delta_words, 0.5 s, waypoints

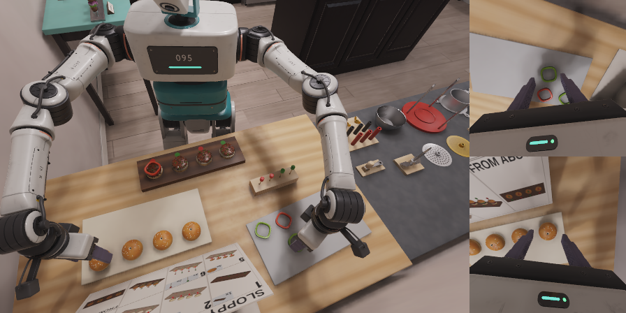R -347 671 101, 0 100 0, -100 0 4, 74. L 233 670 158, 0 100 0, -72 0 -70, 67. Base. Camera 736, 4 84 54, 100 -5 0

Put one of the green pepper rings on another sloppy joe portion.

R right 0 L left 2 down 42 near 2 ccw 2 B500500500
